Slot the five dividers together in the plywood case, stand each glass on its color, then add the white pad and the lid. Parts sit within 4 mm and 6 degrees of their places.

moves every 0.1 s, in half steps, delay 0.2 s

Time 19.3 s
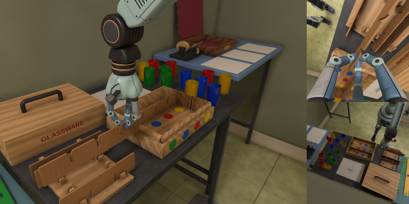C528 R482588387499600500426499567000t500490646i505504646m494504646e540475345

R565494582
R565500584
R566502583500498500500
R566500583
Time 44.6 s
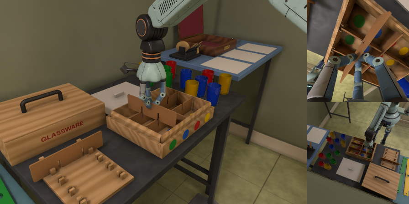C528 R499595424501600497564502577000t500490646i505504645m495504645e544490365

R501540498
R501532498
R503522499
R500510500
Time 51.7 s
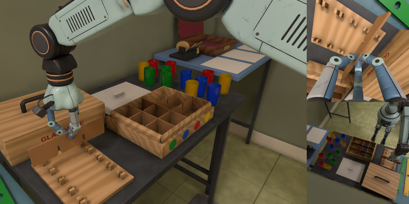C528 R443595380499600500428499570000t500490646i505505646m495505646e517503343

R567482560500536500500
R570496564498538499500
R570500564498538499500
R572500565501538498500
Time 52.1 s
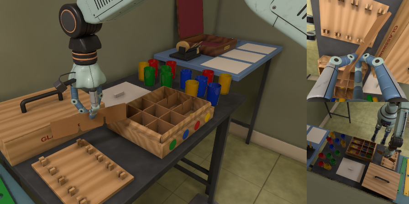C528 R458586393499600500450499586000t500490646i505505646m495505646e526492347

R571500562501538498500
R571500562501538498500
R568500563500538500500
R568500563500538500500
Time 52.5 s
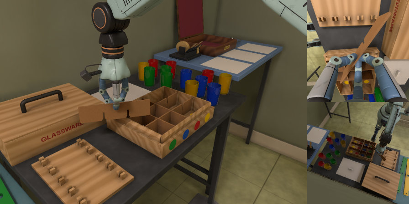C528 R474586407499600500477500597000t500490646i505505646m495505646e533489354

R571500562501538498500
R569500561501538498500
R570500564501538498500
R570502564500538500500
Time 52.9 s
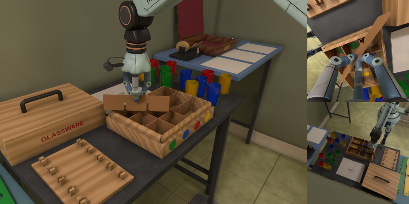C528 R489586420499600500505500600000t500490646i505505646m495505646e540487360

R570502564500538500500
R571500562501538498500
R570498564501538498500
R569500561500538500500
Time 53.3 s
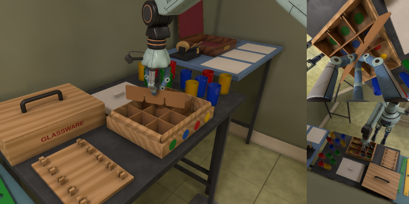C528 R502586433499600500530500595000t500490646i505505646m495505646e547489367

R566502562500536500500
R556500552501528498500
R541502537501522498500
R523508520502514501500
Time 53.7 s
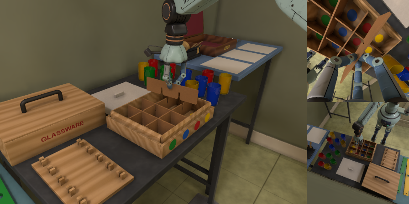C528 R517586446500600500556500583000t500490646i505505646m495505646e554493374

R510516508
hold
R499504502
hold
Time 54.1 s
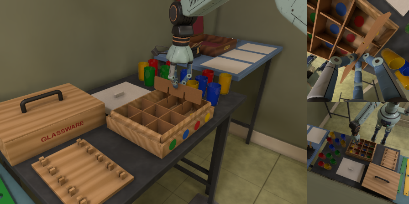C528 R523588452499600500564500576000t500490646i505505646m495505646e557496377

hold
R500504500497500498500
R499510502495500497500
R496516503495498497500
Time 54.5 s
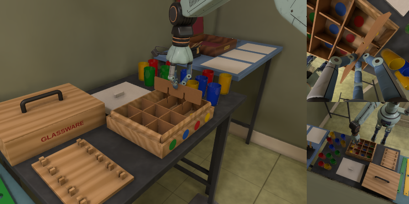C528 R523588452500600500564500577000t500490646i505505646m495505646e557496377

R496516503495500497500
R497514501497500498500
R496510503
R498508503
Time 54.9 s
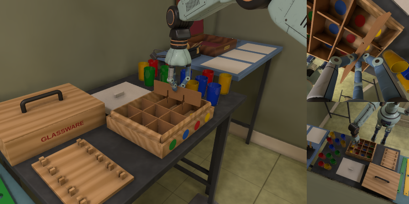C528 R523591452502600496564502577000t500490646i505505646m495505646e556501379

R499510502502500501500
R501518498504500505500
R502526497506500506500
R505534496504500505500
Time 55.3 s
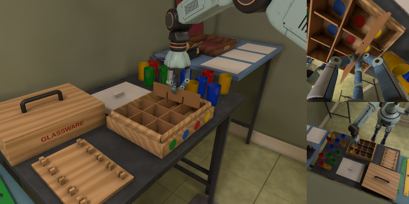C528 R522594453501600497564502577000t500490646i505505646m495505646e555503380

R504540497503500504500
R503544499
R500540500
R501532498
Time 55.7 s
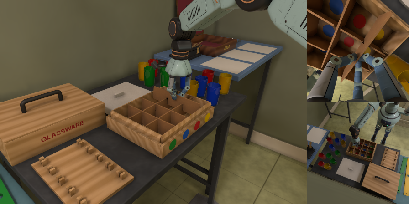C528 R523601452498600500564502577000t500491646i505505646m495505646e556502380

R501522498
hold
hold
R500504500500500500500
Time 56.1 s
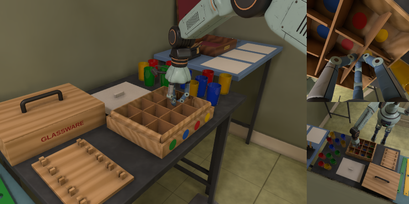C528 R523607452498600500564502577000t500491646i505505646m495505646e555505381

hold
Rt500517490i480487485m519488485
Rt500506497i493495496m507495496
R501502498t500499500i501500500m499500500
Rt500497500i503501500m497501500
R500502500t500496500i504502500m496502500
Rt500492500i508504500m492504500
R500496500t500492500i509504500m492503500
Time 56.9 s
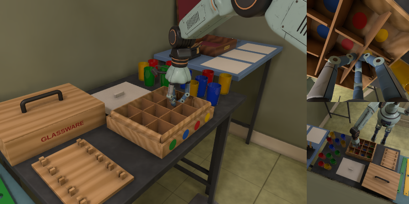C528 R523607452498600500564502577005t500487647i507506646m492506646e555505381

R500486500t500496500i506502500m492503500
R501474498t500500499m493502501
R503456499t500501500m495501501
R502440501t500494500i507503500m493503500
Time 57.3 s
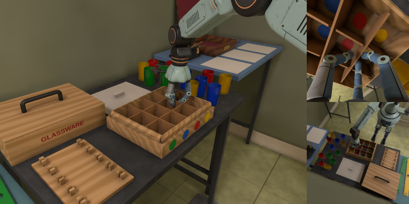C528 R523605452498600500564502577021t500480647i515510646m485509646e555505381

R504434500t500482500i517509500m485509500
R511434497t500477500i521512500m480512500
R529432489t500482500
R545432484
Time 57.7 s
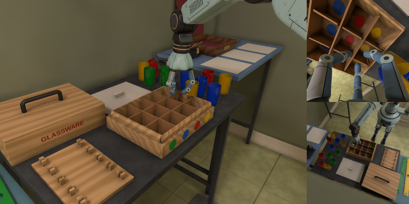C528 R524592452498600500564501577043t500469647i525514646m474515646e557498378

R545432484
R534438489
R517452494
R505468498
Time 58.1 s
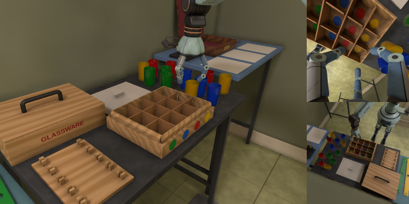C528 R532578449498600500564501577071t500456647i537522646m462522646e562486373

R500484500
hold
hold
hold
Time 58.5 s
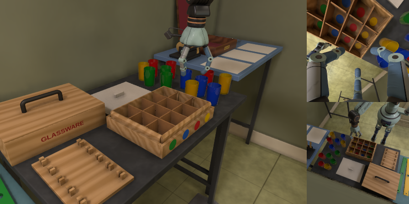C528 R533572448498600500564501577072t500456647i538522646m462522646e564482371

B501498501
B502495502
B504492504
B506488506
B508484508
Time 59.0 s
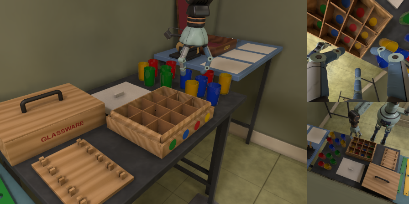C528 R533572449498600500564501577072t500456647i538522646m462522646e564483372

B510481509
B512478511
B513476512
B514473514
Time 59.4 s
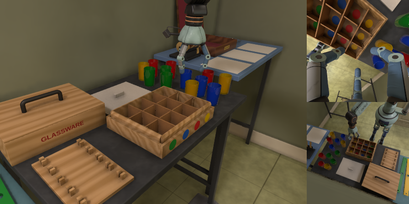C528 R532572455498600500562501579072t500456647i538522646m462522646e565483378

B515470515
B517468516
B518467516
B519465517
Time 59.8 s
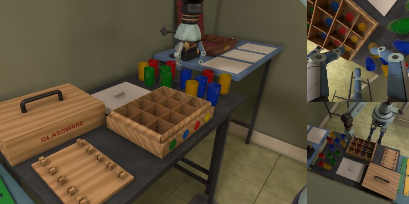C528 R530572466498600500558501581072t500456647i538522646m462522646e566483389

B519464518
B519463519
B520462519
B521461519
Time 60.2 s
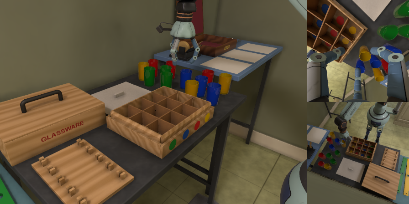C528 R527572478498600500554501584072t500456647i538522646m462522646e566483404

B521461520
B521461520
B520461519
B519463518
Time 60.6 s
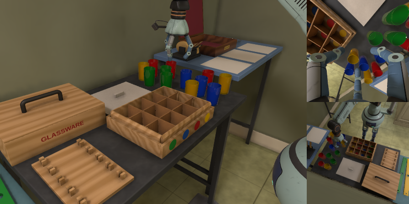C528 R523572492498600499549501587072t500456647i538522646m462522646e566483421

B519464518
B518466517
B518467517
B516469515
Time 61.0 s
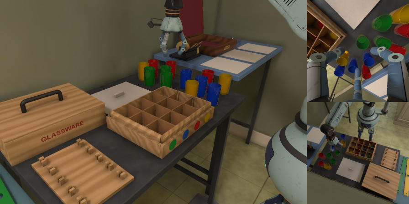C528 R517572507498600499544501590072t500456647i538522646m462522646e565483437

B515472514
B513474513
B512477512
B511480510
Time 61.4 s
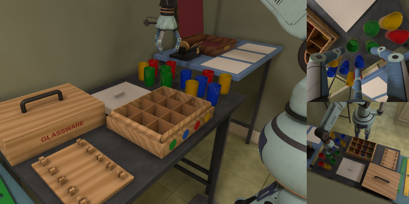C528 R513572517498600499540501592072t500456647i538522646m462522646e564483450

B509483508
B507486507
B505489506
B504493504
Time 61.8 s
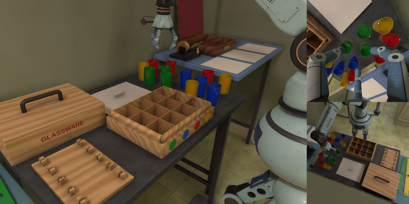C528 R509572524498600499537502593072t500456647i538522646m462522646e562483459

B502496501
hold
hold
hold
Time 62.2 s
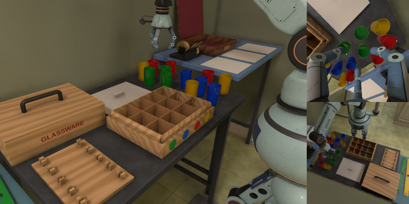C528 R508572526498600499536501593072t500456647i538522646m462522646e561483462

hold
R502500501
R516500500
R534500496
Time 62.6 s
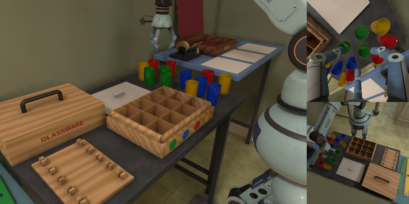C528 R508572526498600499536501593072t500456647i538522646m462522646e562483462

R563500494
R589498492
R605498492501502498500
R610502492
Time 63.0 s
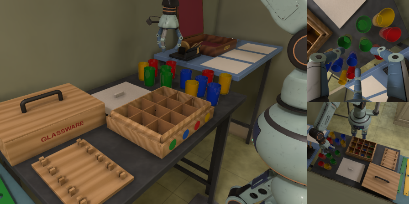C528 R519572525498600499536501593072t500456647i538522646m462522646e566478461

R608514491
R605526492
R598544493
R593560492501500498500
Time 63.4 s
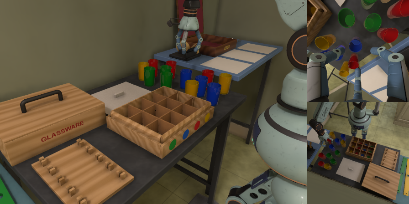C528 R542574524498600500537501593072t500456647i538522646m462522646e576468457

R586568493
R579568494
R562556496499500497500
R541540496
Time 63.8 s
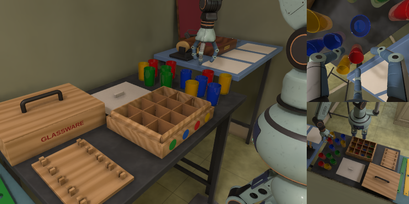C528 R562587522499600500537500593072t500456647i538522646m462522646e583467459

R520520497501500498500
R507506499
hold
hold
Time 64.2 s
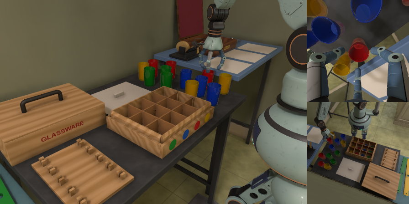C528 R569594522500600500537500593072t500456647i538522646m462522646e585469463

R496510503
R495520504
R498526503
R499524502t500506500i495497500m505497500
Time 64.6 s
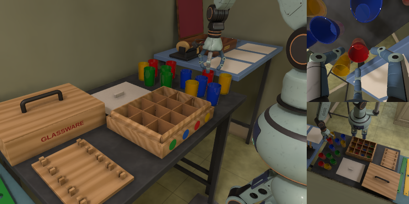C528 R569596522500600500537500593072t500456647i538522646m462522646e585469463

R500520500t500512500i490494500m510494500
R500516500t500512500i490494500m510494500
R500508500t500512500i490494500m510494500
Rt500499500i502501500m507496500
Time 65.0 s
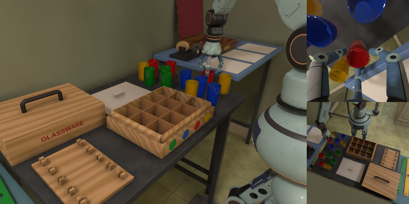C528 R569600522500600500537500593057t500464647i532518646m468519646e584472466

Rt500507498i492495498m507496498
Rt500514495i483489493m515491494
Rt500520493i476486490m520488491
hold
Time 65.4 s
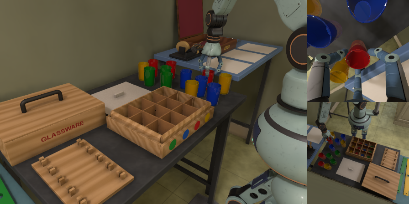C528 R569601522500600500537500593053t500465647i531518647m471517647e584473467

hold
R500486500
R500470500
R500448500
R500432500
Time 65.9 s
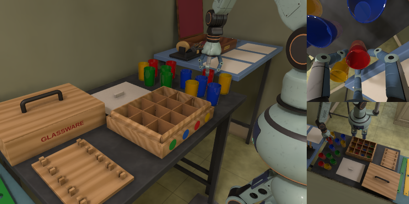C528 R569600522500600500537500593051t500467646i530518646m472516646e584472466

R500422500i478485490
R497424496
R490432481500498500500
R482444463500496500500
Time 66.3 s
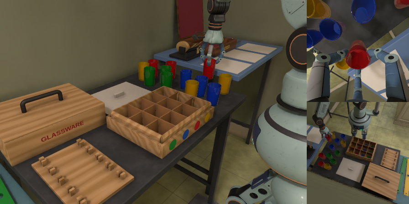C528 R569587522500600501537500593051t500467646i530518646m472516646e586466459

R473466437500496500500
R466488417498496499500
R460498407498494499500
R458500403500492500500
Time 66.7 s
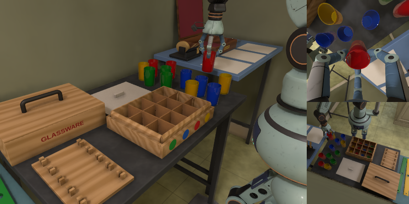C528 R564575512500600501535499594051t500467646i530518646m472516646e587459449

R458498403499492502500i479484490m520489491
R458498403497494501500
R458500403497494501500
R458500403499494502500
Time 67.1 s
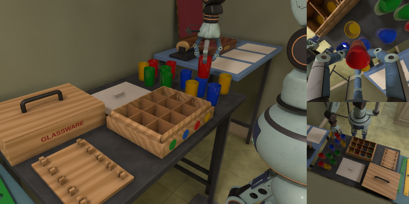C528 R555575491500600501530499595051t500467647i530517646m473516646e587453436

R459498404500494500500
R458498403498494499500
R458500403497494501500i478486491m518488492
R458500403497492501500
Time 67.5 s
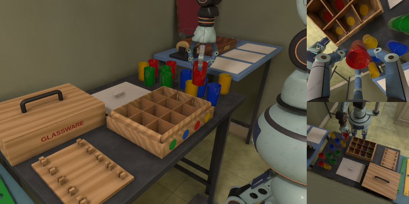C528 R546575470500600501525499597051t500467647i530517646m473516646e588450426

R459498404497492501500
R459500404497494501500
R460506411499494502500
R463512422
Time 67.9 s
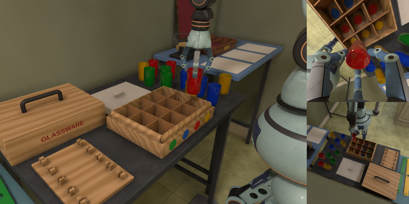C528 R537575449500600501520499598051t500467647i530517646m473516646e589449419

R474520444497496501500
R483524468
R493518487
hold
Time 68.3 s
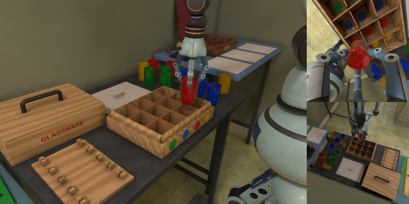C528 R530578434500600500517500599051t500467647i530517646m473516646e586449417

hold
Ri479484491
hold
R498506499
R500516496499500502500
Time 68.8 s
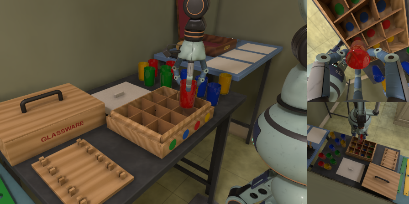C528 R530580433499600500517500599051t500467647i530517646m473516646e584450417

R502528497
R501538498
R500550500
R500554500
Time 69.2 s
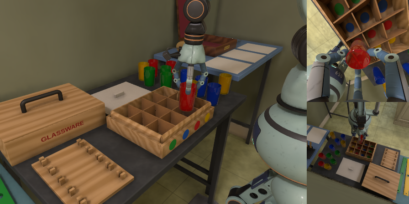C528 R530583433499600499517501599051t500467647i530517646m473516646e581451418

R500550500
R500540500
R500526500
R501514498
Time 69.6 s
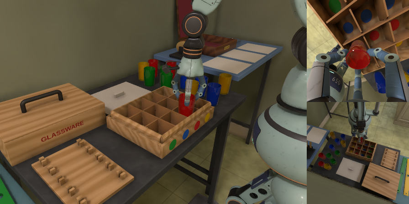C528 R530594433499600499517501599051t500467647i530517646m473516646e571455421

R500506500t501518493i478485490m517487492
hold
hold
hold
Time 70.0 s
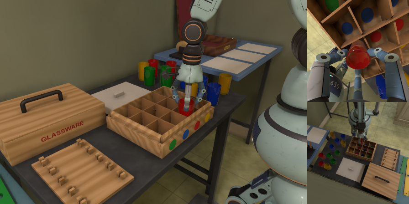C528 R530598433499600499517501599051t500466647i530517646m473516646e568457422

Rt500510497i489492496m509494497
R500500500t500501500i500500501m501500500
R500498500t500498500i502501500m498501500
Rt500496500i503502500m497502500
Rt500492500i507504500m491505500
R500496500t500492500i507504500m492505500
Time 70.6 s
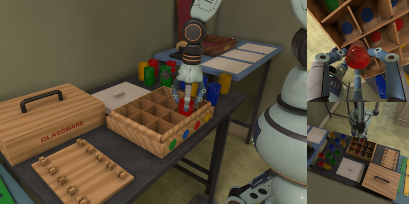C528 R530598433499600499517501599053t500465647i531517647m471516646e568457422

R500484500t500496500i504503500
R502472501
R503470502
R507474508500502500500
